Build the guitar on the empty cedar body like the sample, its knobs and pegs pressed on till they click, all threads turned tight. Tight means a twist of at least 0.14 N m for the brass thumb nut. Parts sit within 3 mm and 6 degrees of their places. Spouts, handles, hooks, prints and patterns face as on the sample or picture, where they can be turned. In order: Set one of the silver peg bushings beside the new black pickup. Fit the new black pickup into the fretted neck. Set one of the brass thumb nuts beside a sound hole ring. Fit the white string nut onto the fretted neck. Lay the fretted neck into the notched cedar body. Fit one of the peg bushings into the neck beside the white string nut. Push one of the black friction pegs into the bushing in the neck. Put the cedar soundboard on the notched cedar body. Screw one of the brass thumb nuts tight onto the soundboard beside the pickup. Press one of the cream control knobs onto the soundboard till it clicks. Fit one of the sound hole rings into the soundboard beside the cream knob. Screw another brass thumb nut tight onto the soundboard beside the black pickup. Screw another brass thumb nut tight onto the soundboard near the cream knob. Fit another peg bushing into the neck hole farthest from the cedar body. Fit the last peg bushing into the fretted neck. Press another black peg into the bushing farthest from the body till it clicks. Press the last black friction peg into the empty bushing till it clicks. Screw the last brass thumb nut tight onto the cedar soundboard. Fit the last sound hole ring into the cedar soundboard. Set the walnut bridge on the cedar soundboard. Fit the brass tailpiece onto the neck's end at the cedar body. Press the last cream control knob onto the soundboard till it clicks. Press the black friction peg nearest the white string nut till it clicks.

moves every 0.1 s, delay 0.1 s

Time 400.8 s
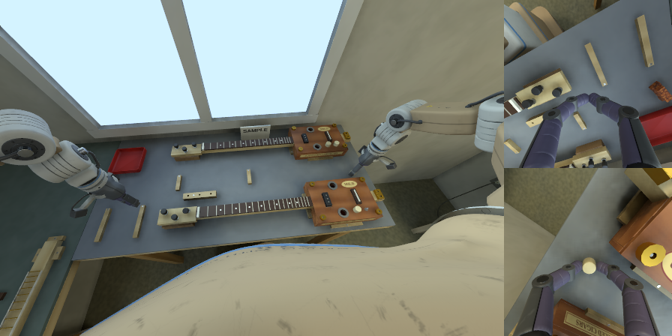C558 R611658347500600500424500435019t500484647i500519647e614551305 L402631299500600500404500529000t500508645i500495646e373534262 E486557

Rt500512494i500480491
Ri500481492
R499497498i500482493
R499491498
R499483499
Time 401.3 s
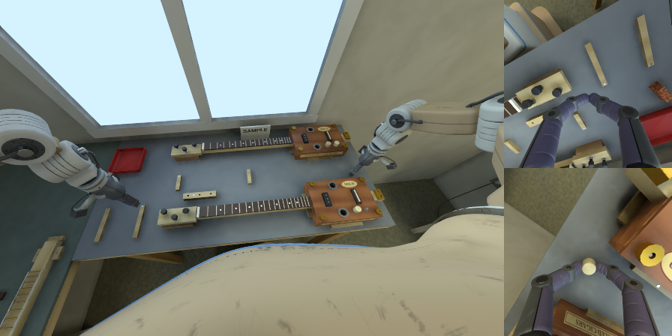C558 R611658346500600500424500435016t500485645i500517645e614551305 L402631299500600500404500529000t500508645i500495646e373534262 E486557

R500473498500498500500
R499465497500495500500
R498458490500493500500
R496456481499492500500
R493463467499492500500
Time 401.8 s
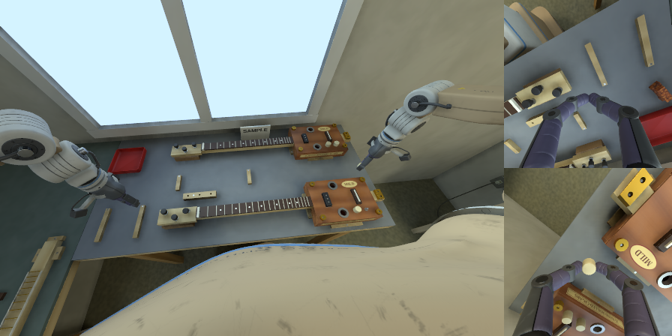C558 R611641344500600501429501430016t500485645i500517645e621543300 L402631299500600500404500529000t500508645i500495646e373534262 E486557

R491474455499491500500
R489486447499491500500
R489495446499491500500
R490499449499492500500
R490500453499493501500
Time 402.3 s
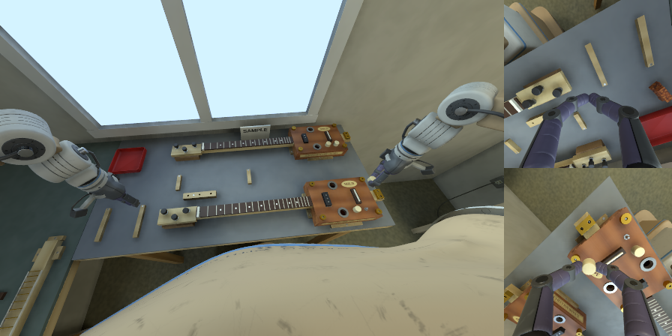C558 R606632320501600501441501419016t500485645i500517645e632539283 L402631300500600500404500529000t500508645i500495646e373534263 E486557

R491502459499493501500
R493503466499494500500 Li500504499
R495504475499496500500
R496505483
R498505490500499501500
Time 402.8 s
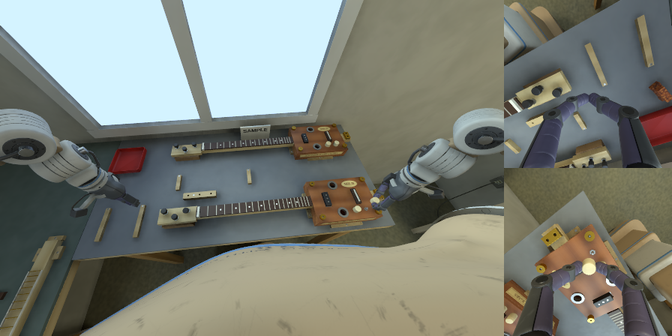C558 R602634303500600500450500414016t500485645i500517645e637540272 L402631300500600500404500529000t500509645i500495646e373534263 E486557

R499503495
R499501498
hold
hold
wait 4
R501504498501500501500
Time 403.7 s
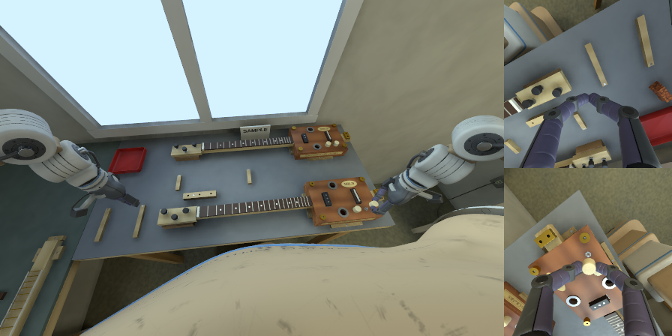C558 R602636301500600500450500413016t500485645i500517645e637540271 L402631300500600500404500529000t500509645i500495646e373534263 E486557

R501509498502500501500
R501511499502500502500
R501510499
R500509499501500501500
R499508499
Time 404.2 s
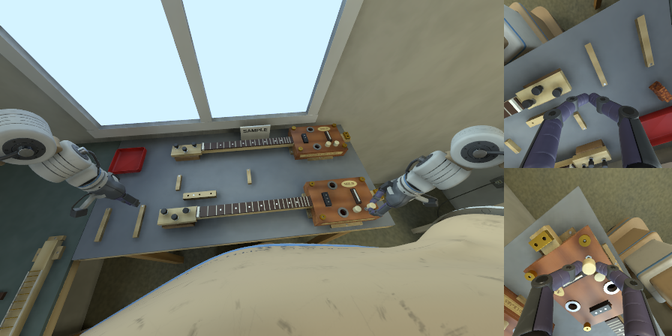C558 R603641301497600502450500413016t500485645i500517645e637540270 L402631300500600500404500529000t500509645i500495646e373534263 E486557

R499507498
R500505498
R500503499
R499502499
hold
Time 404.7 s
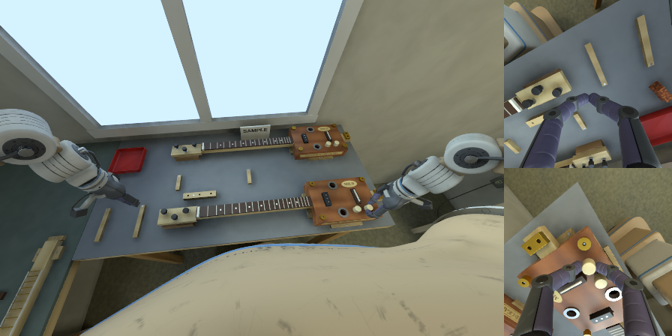C558 R603645301497600502450500413015t500485645i500517645e637541271 L402631300500600500404500529000t500509645i500495646e373534263 E486557

hold
hold
Rt500506498i500491497
Rt500501500i500499500
Rt500498500i500502500
Rt500498500i500502500
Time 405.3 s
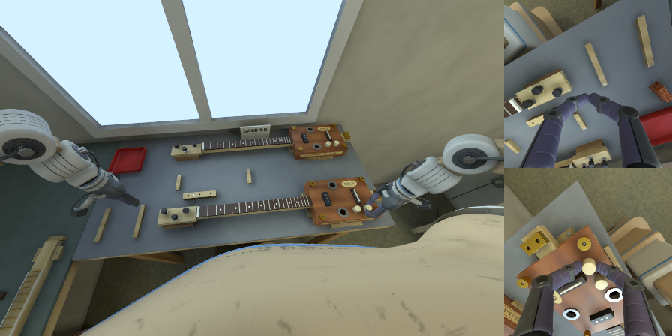C558 R602645301497600502450501413018t500484646i500518646e637541272 L402631300500600500404500529000t500509645i500495646e373534263 E486557

hold
hold
hold
R500498499 Li500503498
R500495499500500499500
